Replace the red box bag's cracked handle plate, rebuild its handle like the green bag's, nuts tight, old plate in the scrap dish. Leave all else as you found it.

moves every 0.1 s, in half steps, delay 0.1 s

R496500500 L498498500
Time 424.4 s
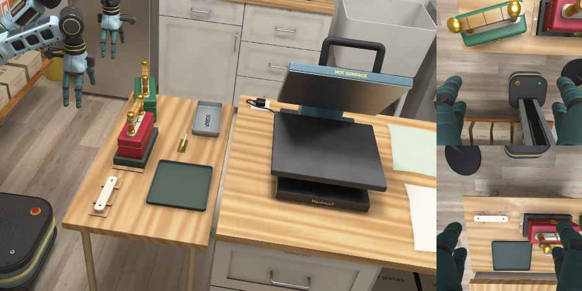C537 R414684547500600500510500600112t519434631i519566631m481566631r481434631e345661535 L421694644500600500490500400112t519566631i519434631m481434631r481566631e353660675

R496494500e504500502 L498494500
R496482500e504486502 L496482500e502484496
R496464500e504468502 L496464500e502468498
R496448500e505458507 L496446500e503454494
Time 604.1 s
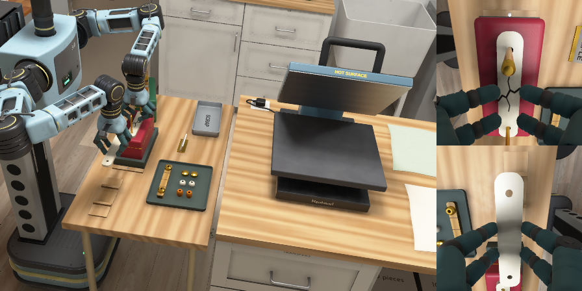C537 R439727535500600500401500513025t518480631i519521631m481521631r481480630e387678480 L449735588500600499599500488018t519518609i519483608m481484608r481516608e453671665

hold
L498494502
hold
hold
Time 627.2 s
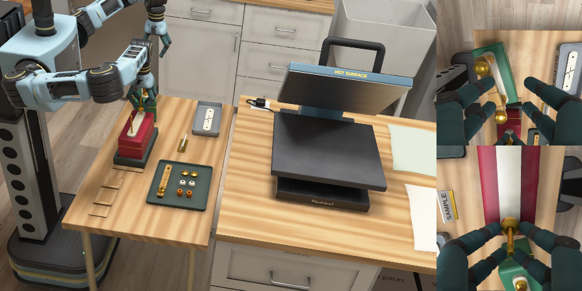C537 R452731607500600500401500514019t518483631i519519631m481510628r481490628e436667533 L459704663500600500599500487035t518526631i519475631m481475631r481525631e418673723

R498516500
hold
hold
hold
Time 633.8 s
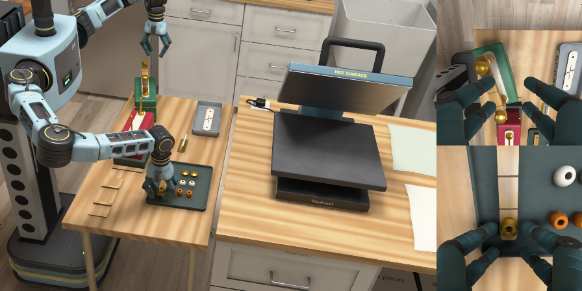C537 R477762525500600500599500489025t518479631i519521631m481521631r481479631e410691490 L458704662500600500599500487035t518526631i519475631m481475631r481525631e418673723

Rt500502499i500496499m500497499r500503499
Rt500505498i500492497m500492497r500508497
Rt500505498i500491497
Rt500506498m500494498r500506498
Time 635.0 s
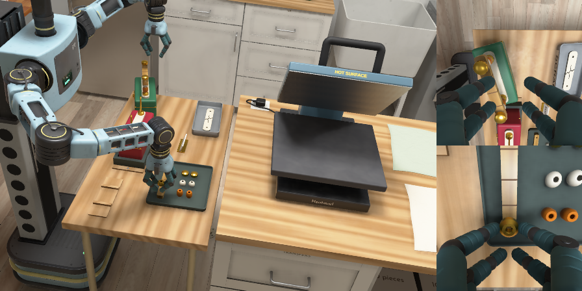C537 R477754526500600500599500489020t518482630i519518631m481511628r481489628e409689490 L458704662500600500599500487035t518526631i519475631m481475631r481525631e418673723

R454400558
R447402567
R443404573500502502500e506462505
R441404575
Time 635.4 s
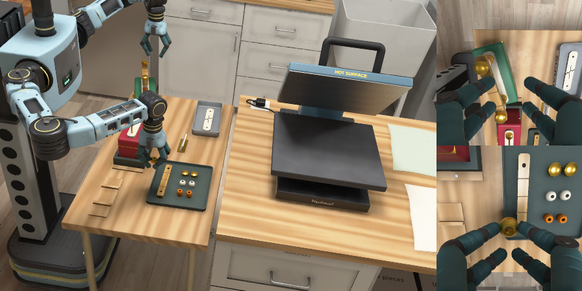C537 R469735536501600500599499489020t518482630i519518631m481511628r481489628e408684489 L458704662500600500599500487035t518526631i519475631m481475631r481525631e418673723

R441406575
R441406575
R441412577
R438424579
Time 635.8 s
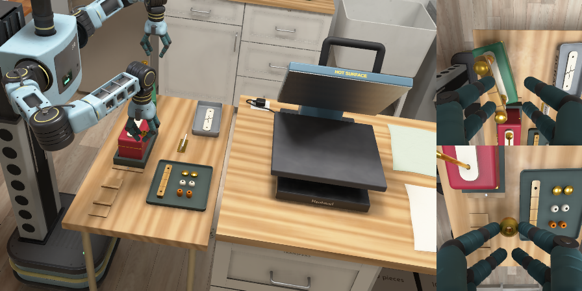C537 R460721547501600500599499488020t518482630i519518631m481511628r481489628e410677490 L458704662500600500599500487035t518526631i519475631m481475631r481525631e418673723

R438450579502502502500
R441474575
R454492560
R466500541
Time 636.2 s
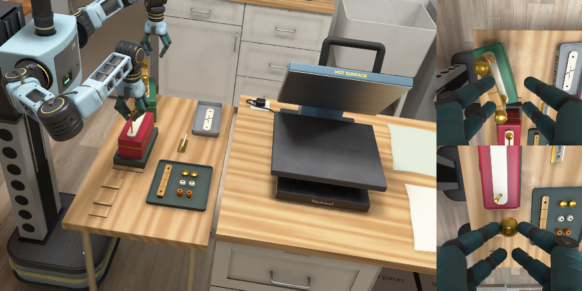C537 R449711562500600500599500487020t518482630i519518631m481511628r481489628e415672495 L458704662500600500599500487035t518526631i519475631m481475631r481525631e418673723

R480502522
hold
hold
hold
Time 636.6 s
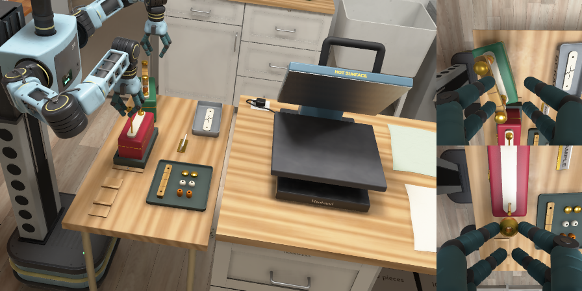C537 R446711566500600500599500487020t518482630i519518631m481511628r481489628e417672497 L458704662500600500599500487035t518526631i519475631m481475631r481525631e418673723

hold
R499508506e503494506
R501516512
R501524514
R501526510
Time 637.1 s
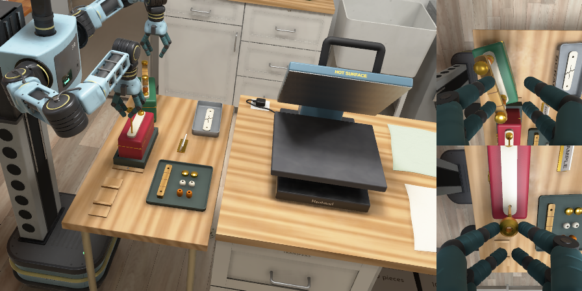C537 R446713567500600500599500487020t518482630i519518631m481511628r481489628e417671498 L458704662500600500599500487035t518526631i519475631m481475631r481525631e418673723

R500526504
R498526500
R498532498500500498500
R496542498
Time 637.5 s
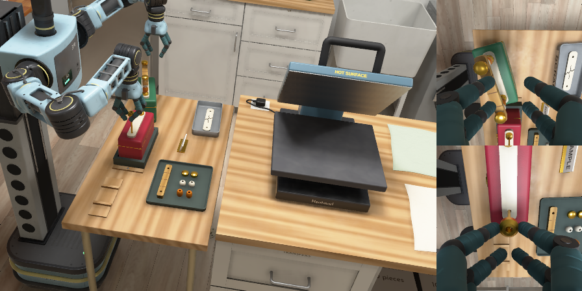C537 R447718568500600500599500487020t518482630i519518631m481511628r481489628e418673498 L458704662500600500599500487035t518526631i519475631m481475631r481525631e418673723

R496554500
R498560500
R498560500
R498556500
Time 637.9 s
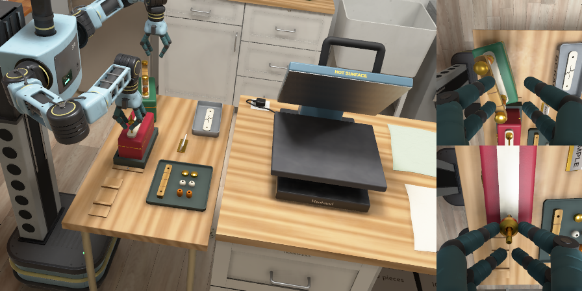C537 R447726568500600500599500487020t518482630i519518631m481511628r481489628e418677497 L458704662500600500599500487035t518526631i519475631m481475631r481525631e418673723

R498544500
R498532500
R498518500
hold
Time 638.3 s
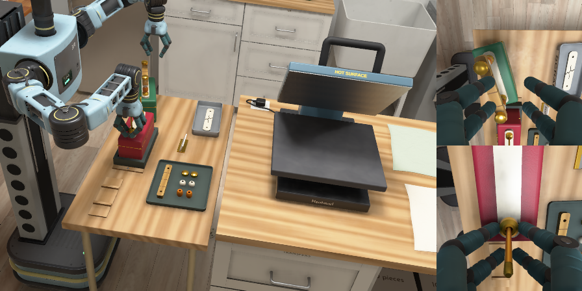C537 R447735568500600500599500487020t518482630i519518631m481511628r481489628e419680497 L458704662500600500599500487035t518526631i519475631m481475631r481525631e418673723

hold
hold
Rt500504499i500493497
Rt500501500i500498499
Rt500499500i500501500m500501500r500499500
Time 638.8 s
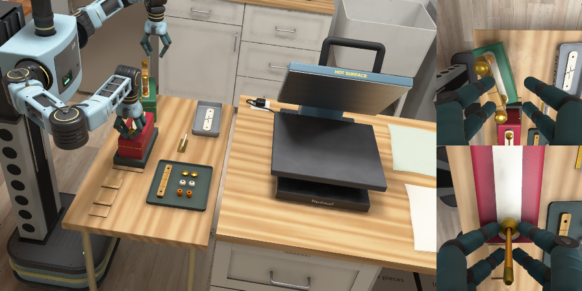C537 R447735568500600500599500487020t518482631i519518631m481511628r481489628e419681497 L458704662500600500599500487035t518526631i519475631m481475631r481525631e418673723

Rt500497500i500503500m500503500r500497500
Rt500495500i500505500m500506500r500494500
Rt500494500i500506500m500510502r500490502
Rt500497500i500504500m500510502r500490502
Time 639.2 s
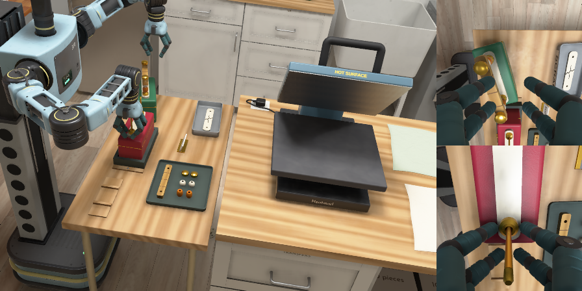C537 R447735568500600500599500487028t518478631i519522631m481514628r481486628e419681497 L458704662500600500599500487035t518526631i519475631m481475631r481525631e418673723

Rm500508502r500492502
R498496498
R498488498m500503501r500497501
R498474500
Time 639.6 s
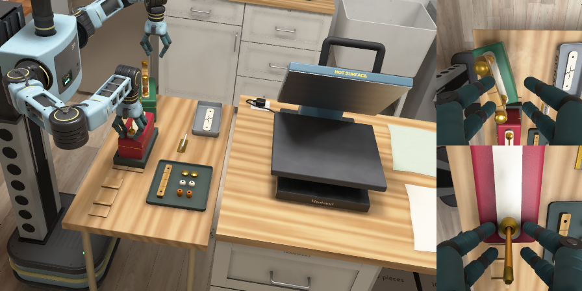C537 R447735568500600500599500487033t518475631i519524631m481523631r481477631e419681497 L458704662500600500599500487035t518526631i519475631m481475631r481525631e418673723

R498450500
R498424500
R498404500e499456506
R498396498e499450510
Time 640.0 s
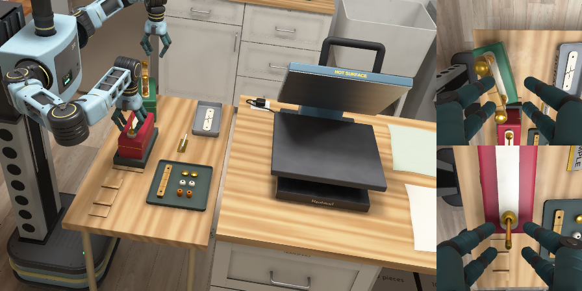C537 R447728568500600500599500487033t518476631i519524631m481524631r481476631e418678497 L459704662500600500599500487035t518526631i519475631m481475631r481525631e418673723

R506410497500506500500
R519434492500514500500
R544464484500528500500
R563486474500542500500
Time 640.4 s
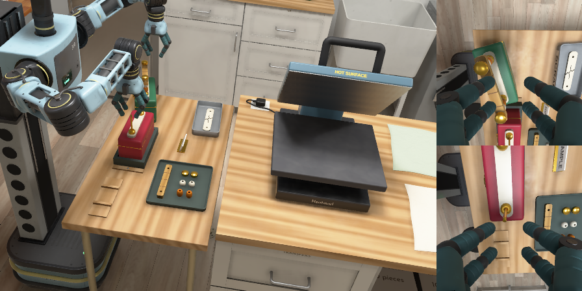C537 R448712568500600500599500484033t518476631i519524631m481524631r481476631e418671498 L458704662500600500599500487035t518526631i519475631m481475631r481525631e418673723

R573508467500554500500
R572524459500560500500
R563544450498562500500
R553558445498562498500
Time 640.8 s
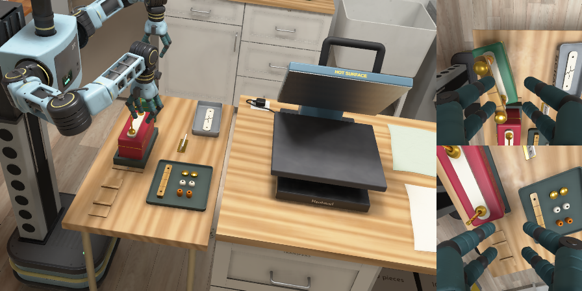C537 R461713562499600500588501452033t518476631i519525631m481524631r481476631e419671499 L459704662500600500599500487035t518526631i519475631m481475631r481525631e418673723

R548570440498562498500
R544574438500562498500
R544576438500562498500
R544576440500562498500
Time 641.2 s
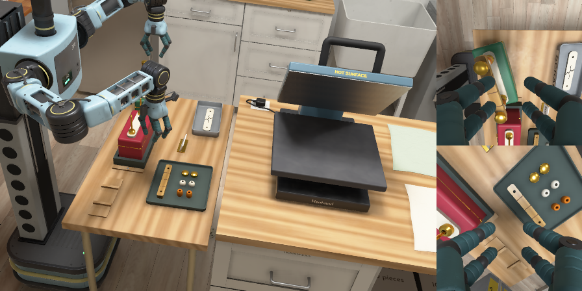C537 R470724552499600500564501423033t518476631i519525631m481524631r481476631e418676497 L458704662500600500599500487035t518526631i519475631m481475631r481525631e418673723

R544576440498562498500e498522496
R544578440498562498500
R546578440498562498500
R546576442500562498500
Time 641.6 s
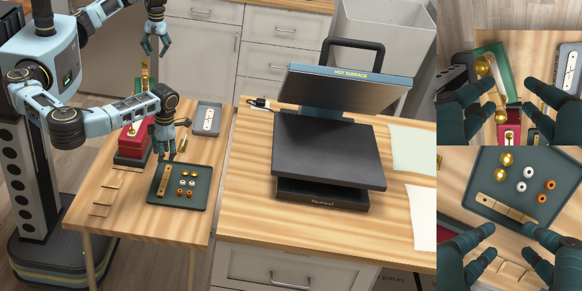C537 R478737542499600500532500405033t518476631i519525631m481524631r481476631e417680496 L458704662500600500599500487035t518526631i519475631m481475631r481525631e418673723

R545572446500560498500
R541566450500554498500
R530552461498542498500
R519536474498528498500
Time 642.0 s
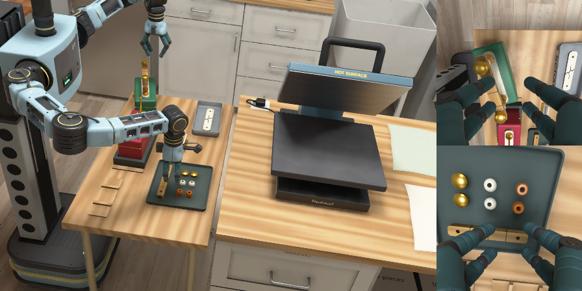C537 R486748534499600501501501400033t518476631i519525631m481524631r481476631e419685497 L459704662500600500599500487035t518526631i519475631m481475631r481525631e418673723

R509518485
R503508494
hold
R498500500500502500500
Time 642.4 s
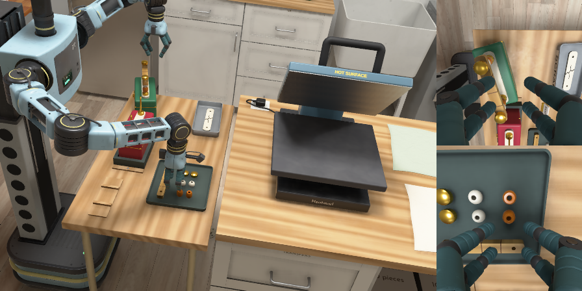C537 R488753530500600500489500401033t518476631i519525631m481524631r481476631e419687498 L458704662500600500599500487035t518526631i519475631m481475631r481525631e418673723

hold
hold
R498506500
R498514500
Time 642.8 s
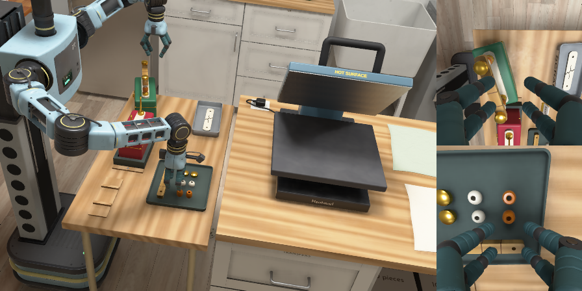C537 R489753530500600500488500401033t518476631i519525631m481524631r481476631e419687498 L458704662500600500599500487035t518526631i519475631m481475631r481525631e418673723

R498528502
R498538502
R496542500
R496538500
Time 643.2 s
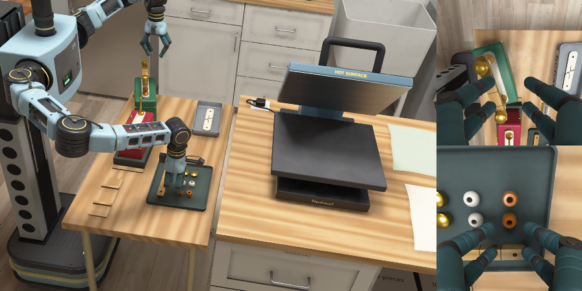C537 R488758530500600500488500401033t518476631i519525631m481524631r481476631e420689498 L458704662500600500599500487035t518526631i519475631m481475631r481525631e418673723

R498530500
R498522500
R498514500
hold
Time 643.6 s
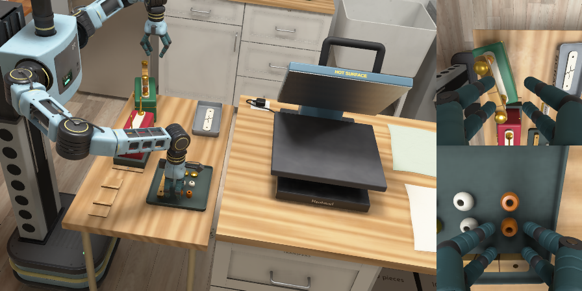C537 R488763530500600500488500401033t518476631i519525631m481524631r481476631e420691499 L458704662500600500599500487035t518526631i519475631m481475631r481525631e418673723

hold
Rt500505500i500494500m500495500r500505500
Rt500510500i500490500
Ri500495500m500495500r500505500
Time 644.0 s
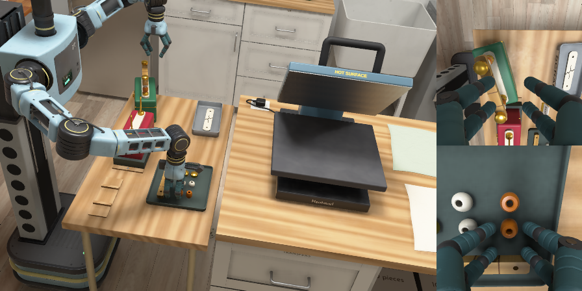C537 R488764530500600500488500401028t518478631i519522631m481522631r481478631e420691499 L458704662500600500599500487035t518526631i519475631m481475631r481525631e418673723

Rt500504500i500495500m500495500r500505500
Rt500499500i500499500m500495500r500505500
Rt500501500m500499500r500501500
Rt500505499i500493498m500495498r500505498
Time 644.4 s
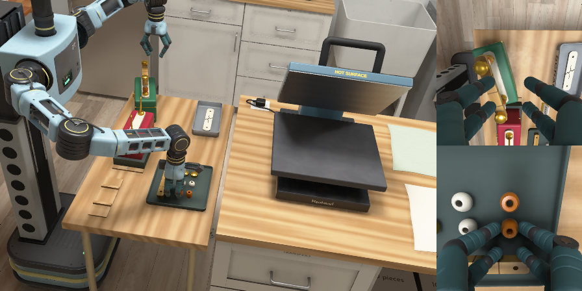C537 R488764530500600500488500401019t518483631i519518631m481516631r481484631e420691499 L458704662500600500599500487035t518526631i519475631m481475631r481525631e418673723

Rt500509497i500489496m500491496r500509496
Ri500488495r500509496
Rt500508497i500487495m500493497r500507497
Rm500496499r500504499
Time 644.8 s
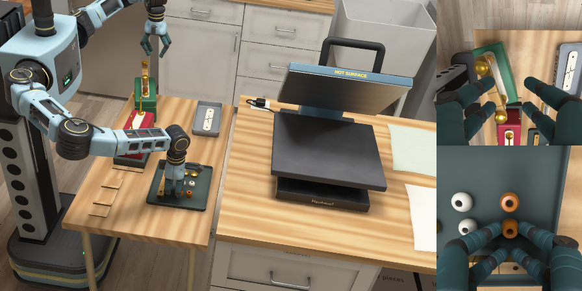C537 R488764530500600500488500401016t518485631i519517631m481509628r481491628e420691499 L458704662500600500599500487035t518526631i519475631m481475631r481525631e418673723

hold
Rm500499500
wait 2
R498488500
R498474500
R496450502
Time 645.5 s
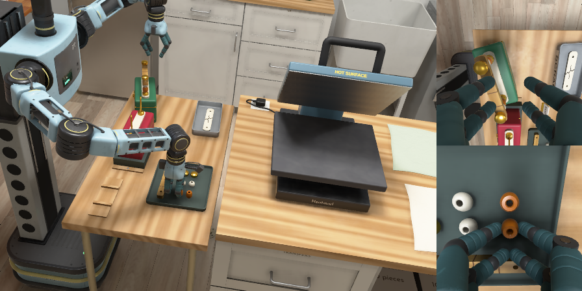C537 R488764530500600500488500401016t518485631i519517631m481507628r481493628e420691499 L458704662500600500599500487035t518526631i519475631m481475631r481525631e418673723

R493430509
R485416529
R477412552
R469414571e507460509
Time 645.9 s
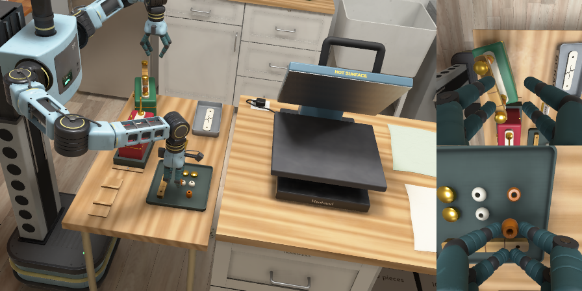C537 R488753532500600500488500401016t518485631i519517631m481507628r481493628e419687498 L458704662500600500599500487035t518526631i519475631m481475631r481525631e418673723

R462418587
R459420593
R457420594
R457420596
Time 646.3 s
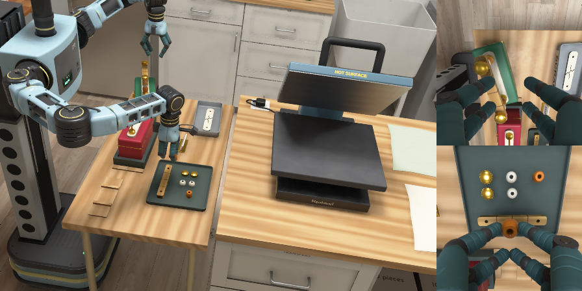C537 R481737548501600500488500401016t518485631i519517631m481507628r481493628e421681499 L458704662500600500599500487035t518526631i519475631m481475631r481525631e418673723

R457420596
R457420596
R455422596500502500500
R451428598
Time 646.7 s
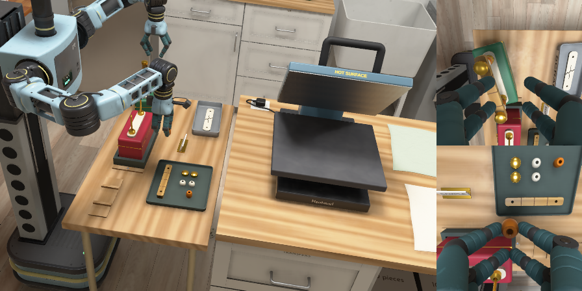C537 R475725562501600500488500401016t518485631i519517631m481507628r481493628e424675505 L458704662500600500599500487035t518526631i519475631m481475631r481525631e418673723

R445436597
R435448598
R427460598
R419474597
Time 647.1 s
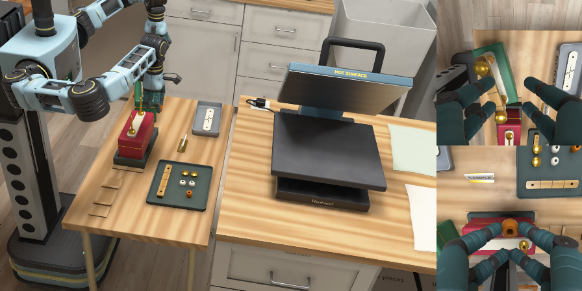C537 R464712582501600499487499401016t518485631i519517631m481507628r481493628e429669513 L458704662500600500599500487035t518526631i519475631m481475631r481525631e418673723

R413486592
R418494583
R427498570502502502500e514484547
R445500551e509486537
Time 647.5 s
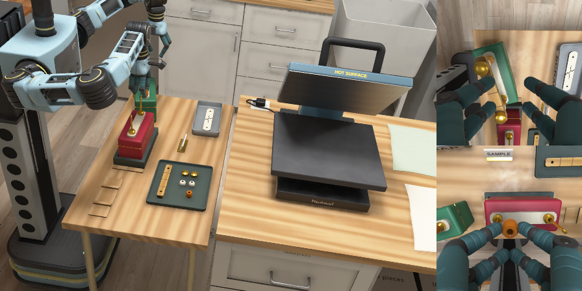C537 R450710597501600499487499401016t518485631i519517631m481507628r481493628e432665523 L458704663500600500599500487035t518526631i519475631m481475631r481525631e418673723

R463500535
R478500516
hold
hold
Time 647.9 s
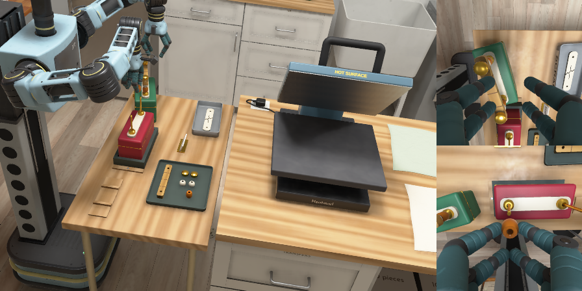C537 R444710603500600500486500401016t518485631i519517631m481507628r481493628e434663528 L458704663500600500599500487035t518526631i519475631m481475631r481525631e418673723

hold
R504506498
R510514499
R512522499
R508526499
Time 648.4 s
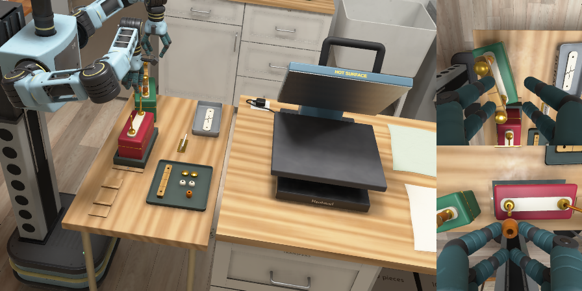C537 R445710603500600500486500401016t518485631i519517631m481507628r481493628e434664528 L458704663500600500599500487035t518526631i519475631m481475631r481525631e418673723

R502526498
R498524498
R498526498
R498534498
